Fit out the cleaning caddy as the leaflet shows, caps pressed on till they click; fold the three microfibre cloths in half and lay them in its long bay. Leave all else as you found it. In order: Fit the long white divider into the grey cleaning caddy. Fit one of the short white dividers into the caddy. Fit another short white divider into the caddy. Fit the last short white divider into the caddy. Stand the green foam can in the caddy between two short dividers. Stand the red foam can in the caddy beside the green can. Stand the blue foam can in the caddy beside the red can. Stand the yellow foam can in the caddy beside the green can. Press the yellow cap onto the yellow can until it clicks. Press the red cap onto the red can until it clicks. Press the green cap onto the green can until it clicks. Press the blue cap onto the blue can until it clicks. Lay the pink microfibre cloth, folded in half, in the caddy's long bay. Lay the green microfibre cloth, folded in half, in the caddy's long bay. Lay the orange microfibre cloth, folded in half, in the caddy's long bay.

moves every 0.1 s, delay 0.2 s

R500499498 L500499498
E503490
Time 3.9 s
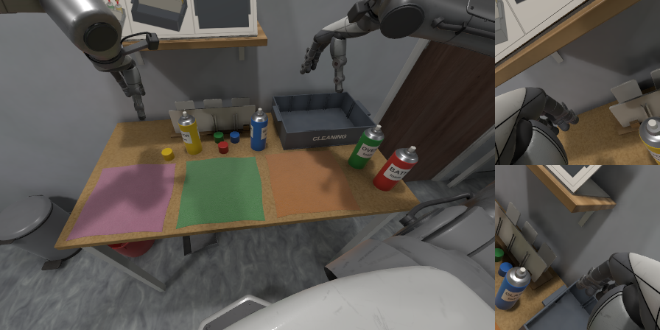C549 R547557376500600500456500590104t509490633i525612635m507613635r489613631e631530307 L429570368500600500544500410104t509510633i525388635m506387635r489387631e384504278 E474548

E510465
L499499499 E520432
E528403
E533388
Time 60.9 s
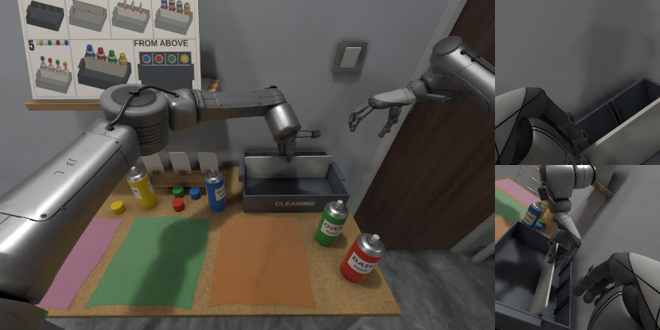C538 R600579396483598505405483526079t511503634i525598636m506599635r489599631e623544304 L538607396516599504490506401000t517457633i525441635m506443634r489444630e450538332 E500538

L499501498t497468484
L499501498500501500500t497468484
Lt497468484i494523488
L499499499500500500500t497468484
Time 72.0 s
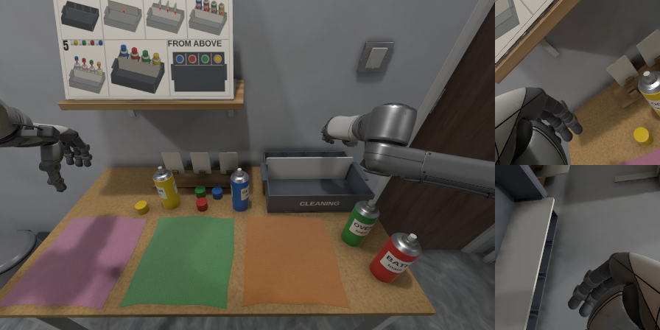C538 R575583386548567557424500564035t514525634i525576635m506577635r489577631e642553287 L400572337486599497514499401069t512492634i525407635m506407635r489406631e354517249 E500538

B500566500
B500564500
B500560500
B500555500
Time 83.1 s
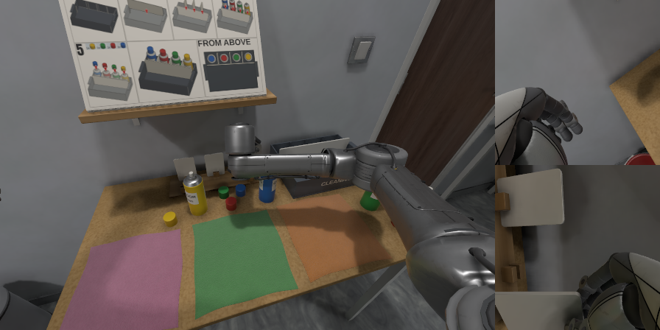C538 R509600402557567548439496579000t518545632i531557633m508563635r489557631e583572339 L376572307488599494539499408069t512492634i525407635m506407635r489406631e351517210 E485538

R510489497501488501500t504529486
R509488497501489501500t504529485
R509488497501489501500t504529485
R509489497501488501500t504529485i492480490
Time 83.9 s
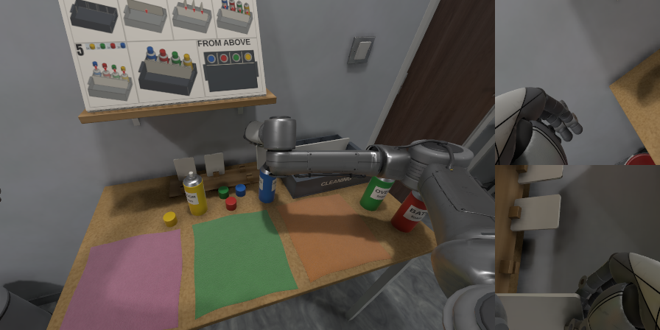C538 R516590400533566568414492550000t518545633i526559634m506561635r489557631e605564330 L375572308488599494539499408069t512492634i525407635m506407635r489406631e350517210 E485538

R513488502501488502500t505529485
R516489505501488502500t505529485
R518489507501487503500t505529485
R518488508500487503500t505529485
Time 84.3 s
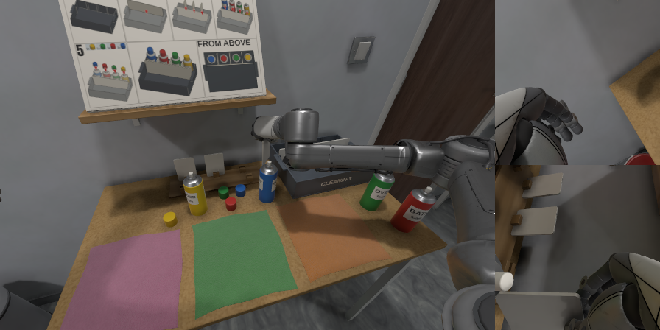C538 R519586401521566572407490536000t518545633i526559634m506561635r489557631e616558323 L375572308488599494539499408069t512492634i525407635m506407635r489406631e350517210 E485538

R519488508500488502500t505529485
R519488508501489502500t505529485
R519488509501488503500t504529485
R519490511500488503500t504529485i495478489
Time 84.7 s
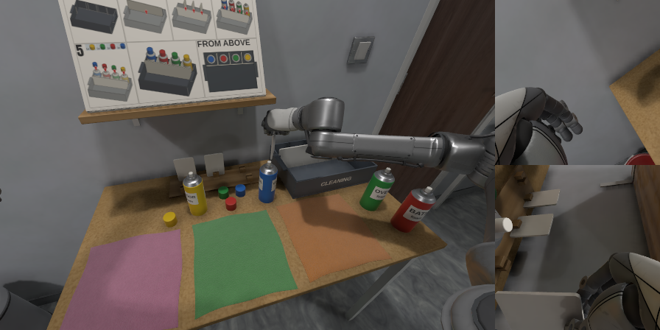C538 R526582404505566575402487517000t518545633i526559634m506561635r489557631e624550316 L375572308487599494539499408069t512492634i525407635m506407635r489406631e350517210 E485538

R518493513500489502500t504529485
R514496513500491502500t504529485i496479489
R513497512500494502500t504529485i498479490m500491496
R512499512500495501500t504529485i499480490m500492496
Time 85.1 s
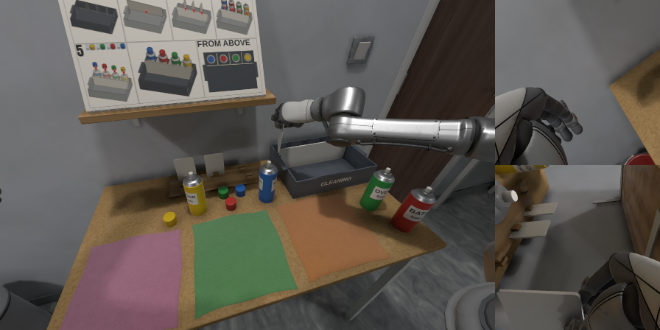C538 R533578410489565575401483500000t518545633i522560634m506560634r489557631e626538312 L375572308487599494539499408069t512492634i525407635m506407635r489406631e350517210 E485538

R513499513500496501500t504528485
R512498512500495501500t504528486i496479489
R511499512499493501500t504528486i495479489m500490495
R512500514499492502500t504528486
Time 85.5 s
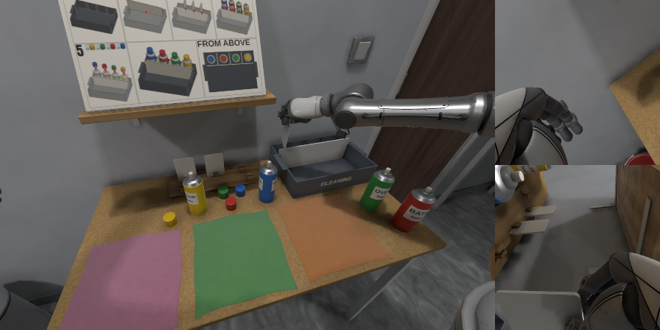C538 R539578416482564575402481493000t518545632i526559634m506561635r489557631e624532313 L375572308487599494539499408069t512492634i525407635m506407635r489406631e350517210 E485538

R515500517500492502500t504528486
R516502518500492502500t504528486i497479490m499491496
R512505517500493502500t504528486i498480490
R508507514500495501500t504528486
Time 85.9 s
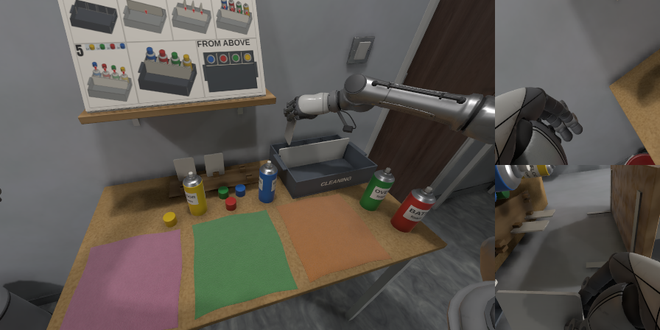C538 R544578423471563572404478481000t518545632i523559634m507561635r489557631e622544317 L375572308487599494539499408069t512492634i525407635m506407635r489406631e350517210 E485538

R505507510500497500500t504528486
R503504506500498500500t503528486i501481491
R502502502t503528485
Rt503528486
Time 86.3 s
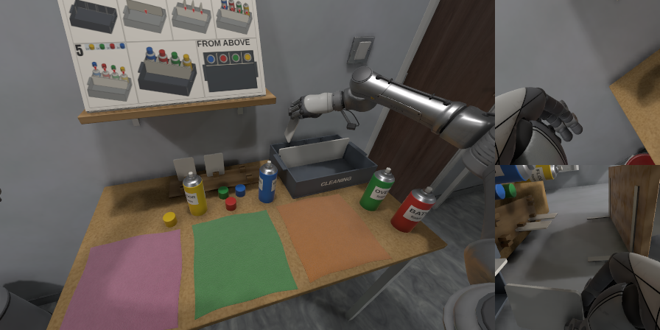C538 R547581429464563569407476474000t518545632i519560634m506559634r489557631e618550321 L375572307487599494539499408069t512492634i525407635m506407635r489406631e350517210 E485538

R500499499t503528486
Rt502528486
Rt502528486i501480491
Rt502528486
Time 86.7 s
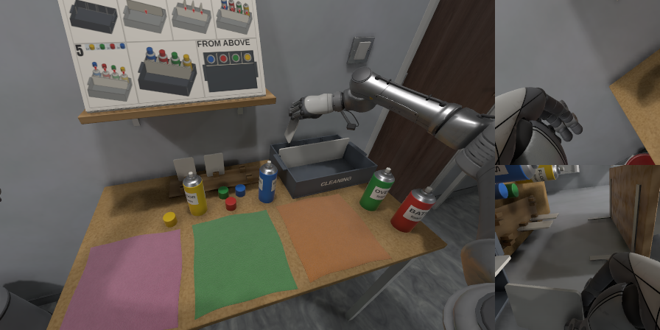C538 R547581429465563569406476474000t518545632i520560634m506559634r489557631e618550321 L375572307487599494539499408069t512492634i525407635m506407635r489406631e350517210 E485538

Rt502528486
R500498499t501527486i499479490
Rt501527486e497497502
Rt501527486
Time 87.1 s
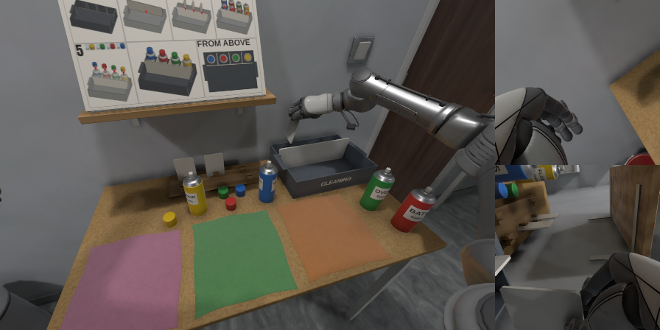C538 R547581429465563569406476474000t518545632i523560635m507560635r489557631e618550321 L375572307487599494539499408069t512492634i525407635m506407635r489406631e350517210 E485538

Rt501527486i496480489m499490495
Rt501527486
R500499498500500499500t501528486
R500499498501499498500t501528486i497480490
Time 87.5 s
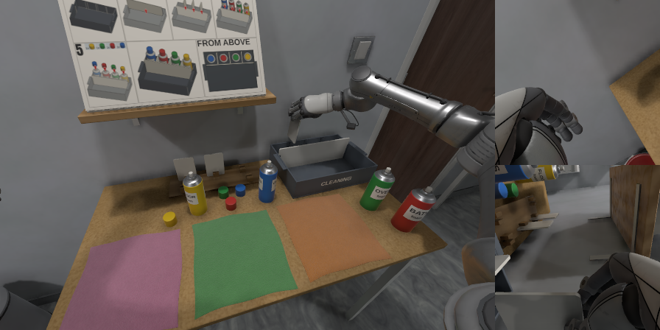C538 R547581429465563569406476474000t518545632i524559634m507561635r489557631e618549322 L375572307487599494539499408069t512492634i525407635m506407635r489406631e350516210 E485538

R501498498501498497500t501527486
R502498498501498497500t501527486
R501499498500498497500t501527486i499480490
R501499498500498497500t501527487m500492496
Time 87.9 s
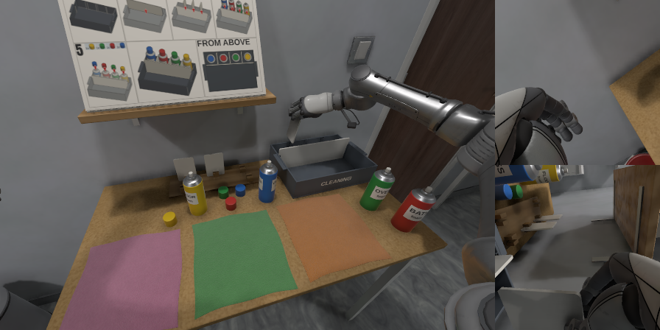C538 R548581429466563569406481471000t518545632i522560634m506560634r489557631e618548322 L375572307487599494539499408069t512492634i525407635m506407635r489406631e350516210 E485538

R500501498t500527486
R500504498t500527487i497480490
R500506499t500527486i496480490
R500506499t500527486
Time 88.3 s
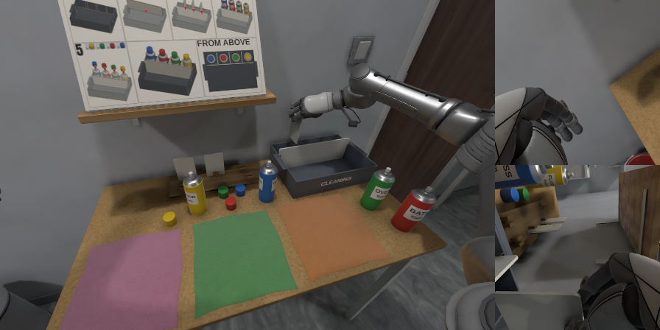C538 R548582428466564569406483470000t518545632i524559634m507561635r489557631e617548322 L375572307487599494539499408069t512492634i525407635m506407635r489406631e350516210 E485538

R500506499t500527486i500480490
R500506498t500527486
R500506498t500527487
R500506499t500527487i495481490m499490495
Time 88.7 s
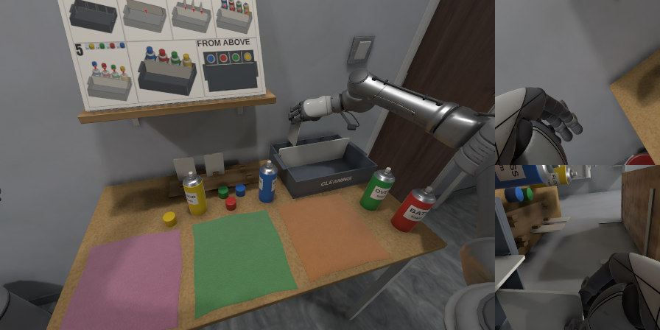C538 R548585428466564569406483470000t518545632i526558634m507562635r489557631e617550322 L375572307487599494539499408069t512492634i525407635m506407635r489406631e350516210 E485538

Rt500527486i494481490
R500501499t500527486
Rt500527486
Rt500527486
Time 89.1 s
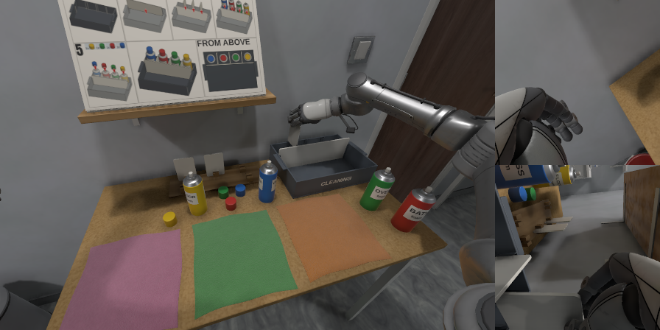C538 R548587428466564569406483470000t518545632i525559634m508561635r489557631e617551322 L375572307487599494539499408069t512492634i525407635m506407635r489406631e350516210 E485538

Rt500527486
R501499498501502500500t500527486
R501500497501503500500t500527486
R500502497t500527487
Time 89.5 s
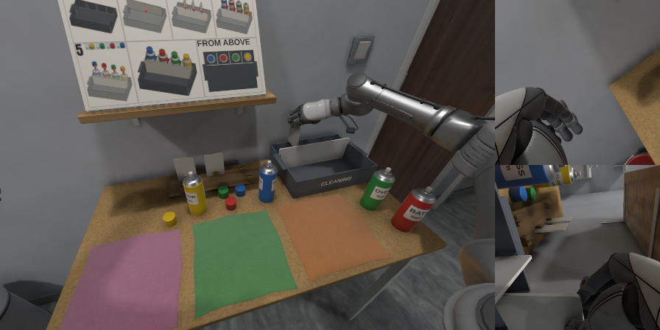C538 R548588428467564569406483471000t518545632i525559634m508561635r489557631e618551322 L375572307487599494539499408069t512492634i525407635m506407635r489406631e350516210 E485538

R500504499500501500500t500527487
R500504500t500527487
R500503499t500527487
R500503498t500527486
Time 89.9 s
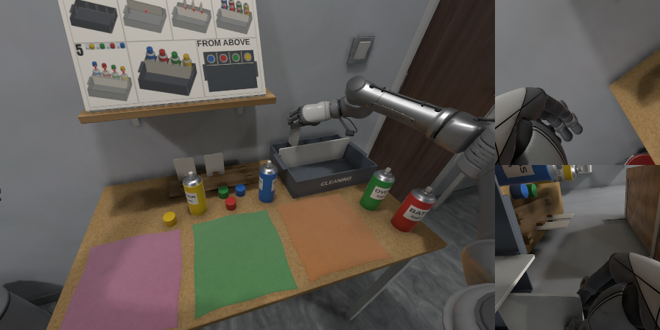C538 R548589428468564570405483473000t518544632i525559634m508561635r489557631e618552321 L375572307487599494539499408069t512492634i525407635m506407635r489406631e350516210 E485538

R500504498t500527486
R500504499t501527487
R500504500t501527487
R500504499t501527487e498500502
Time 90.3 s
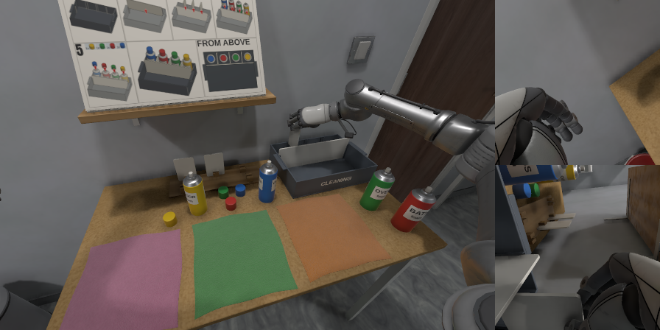C538 R548592428468564570405483473000t518544632i525559634m508561635r489557631e618553321 L375572307487599494539499408069t512492634i525407635m506407635r489406631e350516210 E485538

R500504498t501527487
R500503499t501527487
R500504499t501527487
R500504499t501527487
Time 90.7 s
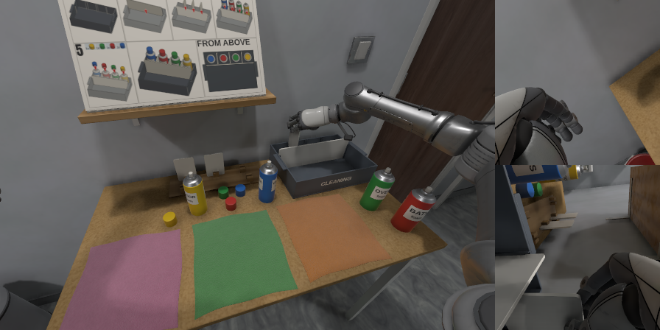C538 R548594428468564570405483473000t518544632i525559634m508561635r489557631e618553321 L375572307487599494539499408069t512492634i525407635m506407635r489406631e350517210 E485538

R500504499t501527487
R500502499t501527487
Rt501527487
Rt501527487
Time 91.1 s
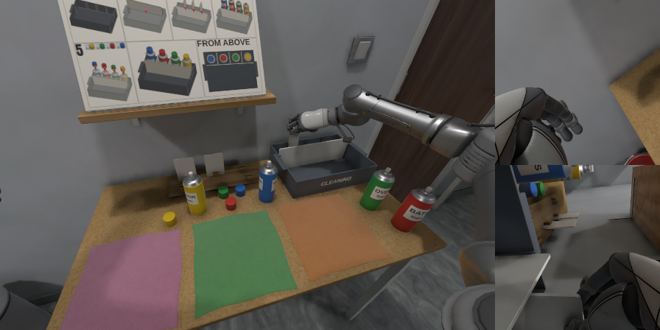C538 R548596428468564570405483473000t518544632i525559634m508561635r489557631e618554321 L375572307487599494539499408069t512492634i525407635m506407635r489406631e350516210 E485538

Rt501527487
Rt501527487
R501500499t501527487
R500501499t501527487
R500502499t501527487
R500503499t501527487
R500504499t501527487
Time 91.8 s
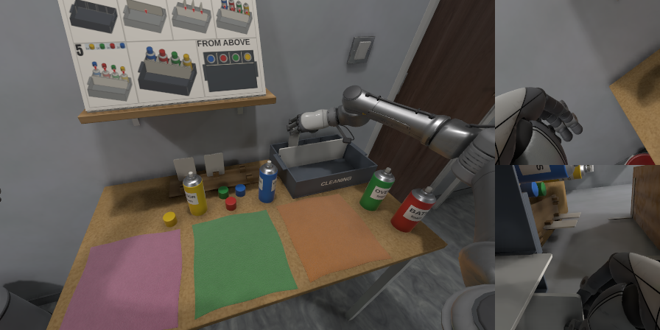C538 R548597428468564570405483473000t518544632i525559634m508561635r489557631e618555321 L375572307487599494539499408069t512492634i525407635m506407635r489406631e350517210 E485538

R500505499t501527487
R500505499t501527487
R500504499t501527487
R500503499t501527487m498490495
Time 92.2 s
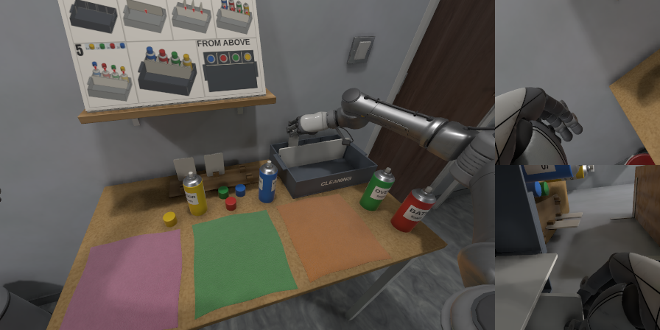C538 R548599428468564570405483473000t518544632i525559634m508561635r489557631e618556321 L375572307487599494539499408069t512492634i525407635m506407635r489406631e350516210 E485538

R500504499t501527487
R500504499t501527487
R500504499t501527487m500489494
R500505499t501527487
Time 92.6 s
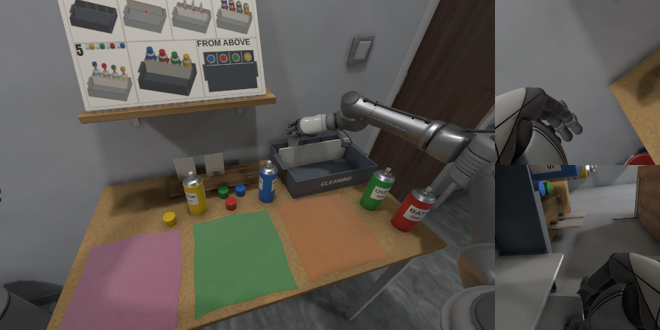C538 R548601428468564570405483473000t518544632i525559634m506561635r489557631e618557322 L375572307487599494539499408069t512492634i525407635m506407635r489406631e350516210 E485538

R500505499t501527487
R500504499t501527487m499490495
R500504499t501527487
R500505499t501527487m498490495
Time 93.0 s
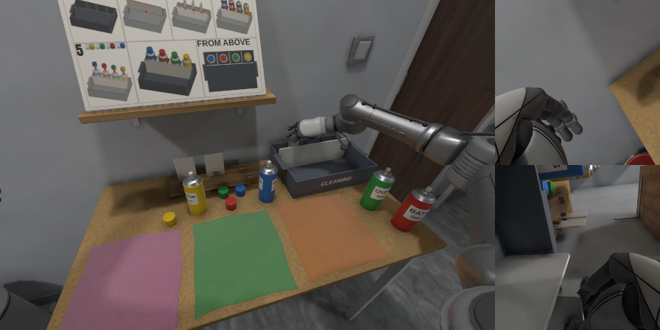C538 R548604428468564570405483473000t518544632i525558634m508561635r489557631e617559322 L375572307487599494539499408069t512492634i525407635m506407635r489406631e350517210 E485538

R500505499t501527487
R500504499t501527487
R500503499t501527487m499489495
R500504499t501527487
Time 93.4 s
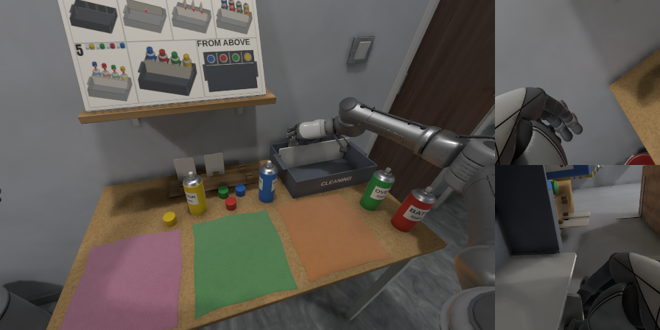C538 R548606428468564570405483473000t518544632i525558634m507561635r489557631e617561322 L375572307487599494539499408069t512492634i525407635m506407635r489406631e350517210 E485538

R500505499t501527487e497502502
R500505499t501527487e496501504
R500504499t501527487
R500503499t501527487
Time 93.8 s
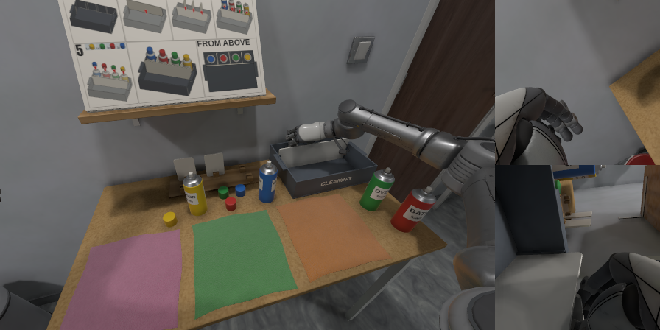C538 R548609428468564570405483473000t518544632i525558634m507561635r489557631e617561322 L375572308487599494539499408069t512492634i525407635m506407635r489406631e350517210 E485538

Rt501527487
Rt501527487
Rt501527487
Rt501524489i496482491m500490495
Rt500511496i498492497m500495498
Rt500499500i499500500m499500500
Ri499501500m499501500r500501500
Ri500501500
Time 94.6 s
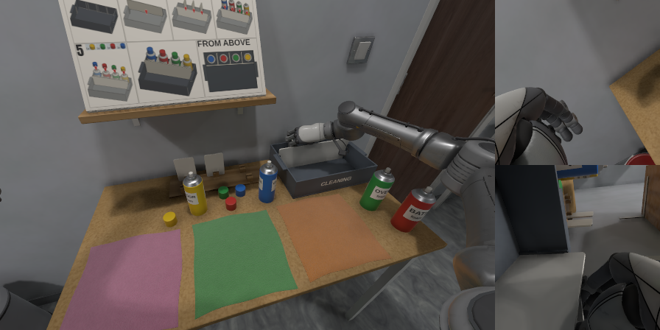C538 R548609428468564570405483473002t517542633i525559634m506562635r489557631e617561322 L375572308487599494539499408069t512492634i525407635m506407635r489406631e350517210 E485538

Rt500500499i500501500m500501500r500502500
Rt500499500i500502500m500502500r500503500
Rt499494500i500506500m500506500r500507500
Rt498491501i500507501r500509500
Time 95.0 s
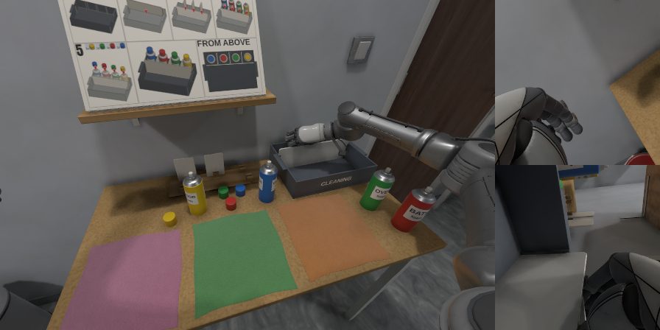C538 R548610428468564570405483473004t517542632i525561634m506563635r489559631e617562322 L375572308487599494539499408069t512492634i525407635m506407635r489406631e350516210 E485538

Rt499493501r500508500
Rt499496501
hold
hold
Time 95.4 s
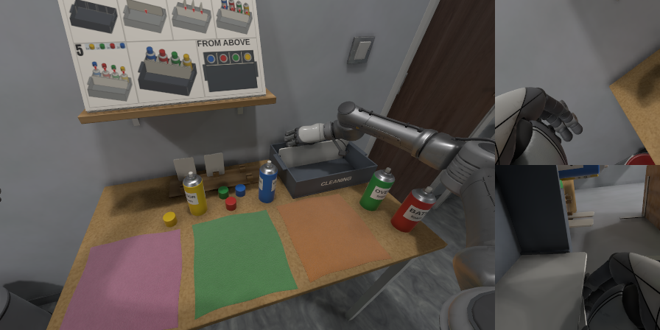C538 R548610428468564570405483473018t516533634i525568635m506569635r489569631e617562322 L375572307487599494539499408069t512492634i525407635m506407635r489406631e350516210 E485538

R500494497499501499500t500498500i500502500m500501500r500502500
R500488495498502499500i500503500m500502500
R499482492497503499500t499496500i499504500m500504500r500504500
R499478491495504499500t500498500i500502500m500502500r500502500
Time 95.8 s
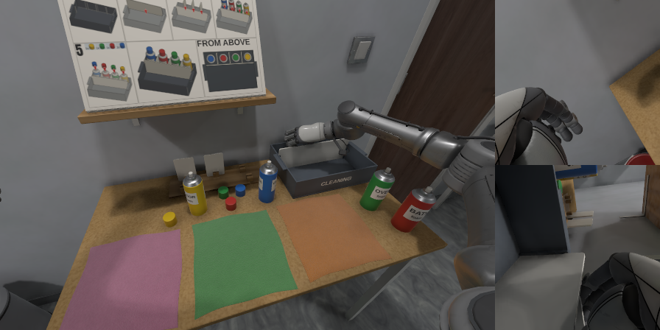C538 R548608427470565569405483474021t515532634i525569635m506570635r489570631e618559321 L375572307487599494539499408069t512492634i525407635m506407635r489406631e350516210 E485538

R496478490491506499500t500497500i500503500m500503500r500503500
R493478490489508499500
R491479489488508500500e497471502
R490481489488509500500
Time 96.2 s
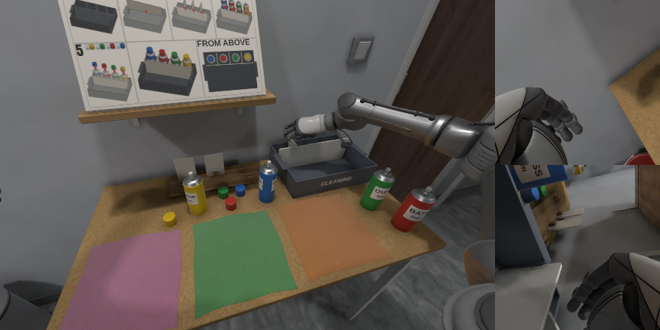C538 R546599423477574564403482485028t515529634i525573635m506573635r489574631e620548320 L375572308487599494539499408069t512492634i525407635m506407635r489406631e350516210 E485538

R489485489488510500500
R488489488489511500500
R487492488490511499500
R485494488491511499500
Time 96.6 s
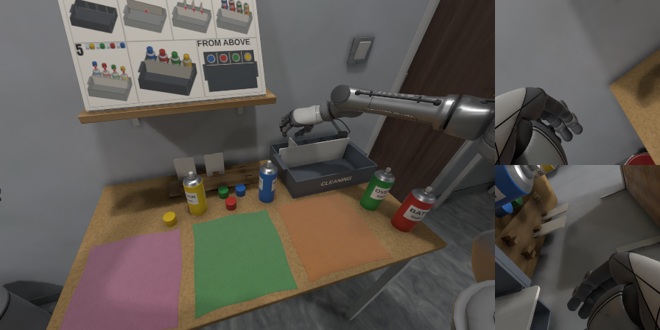C538 R542593418485584552402481503029t515528634i525574635m506574635r489574631e618536320 L375572308487599494539499408069t512492634i525407635m506407635r489406631e350516210 E485538

R485494487491512500500
R485494487491512500500
R485494487491512500500e489481504
R485495488492513500500
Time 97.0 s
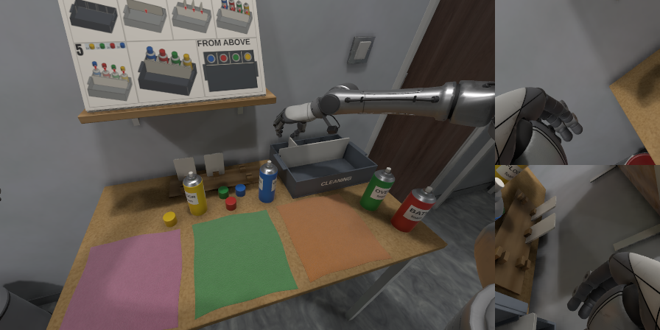C538 R535591412496592540405484525029t515528634i525574635m506574635r489574631e615527320 L375572308487599494539499408069t512492634i525407635m506407635r489406631e350517210 E485538

R486498489496512498500
R487502490501511496500
R487504491505510494500
R486506491507510493500
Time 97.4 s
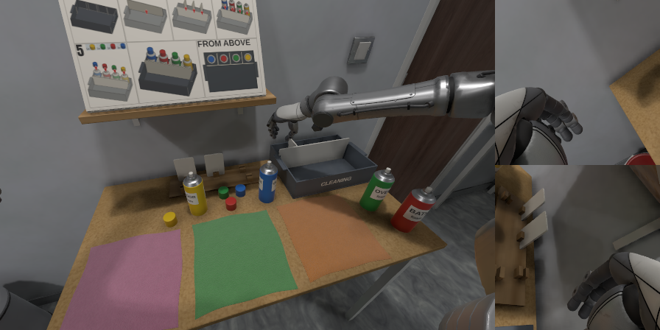C538 R530591408505593536409489541029t515528634i525574635m506574635r489574631e612523322 L376572308487599494539499408069t512492634i525407635m506407635r489406631e350517210 E485538

R485505491509510493500
R486505492509510493500
R486505492509510493500
R487506493508511493500
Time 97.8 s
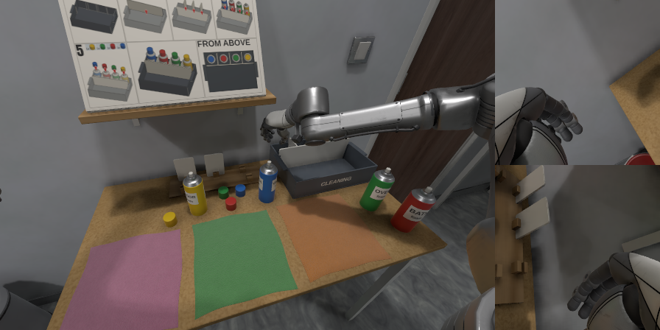C538 R524593405521587544416493554029t515528634i525574635m506574635r489574631e609530326 L375572308487599494539499408069t512492634i525407635m506407635r489406631e350517210 E485538

R487507495507511493500e474508518
R487508497506512493500e470505519
R488508499505512493500
R489508500504513492500
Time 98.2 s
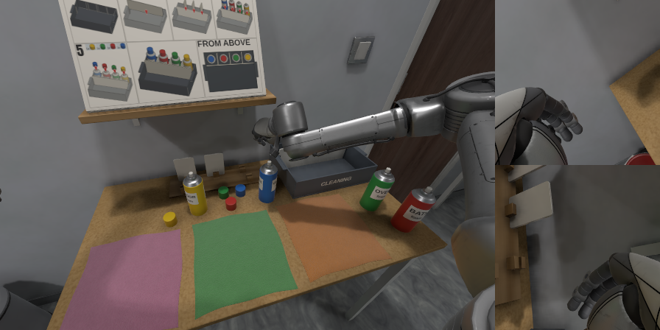C538 R519596404538579548426495567029t515528634i525574635m506574635r489574631e600533333 L375572308487599494539499408069t512492634i525407635m506407635r489406631e350517210 E485538

R489508500503513492500
R489508500503513493500
R490508502503513494500
R489508505502514494500
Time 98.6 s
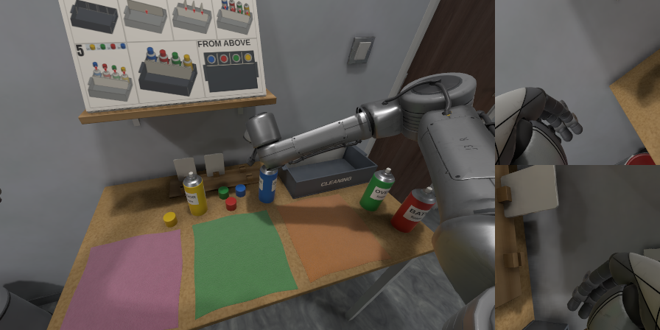C538 R515600404555572542440498580029t515528634i525574635m506574635r489574631e585537340 L376573307487599494539499408069t512492634i525407635m506407635r489406631e351517210 E485538

R488507510501515496500
R488505515500515498500t500501500i500499500m500499500r500499500
R488504517500514499500t500504500i499498500e462506506
R487504515500513500500t500501500i500499500
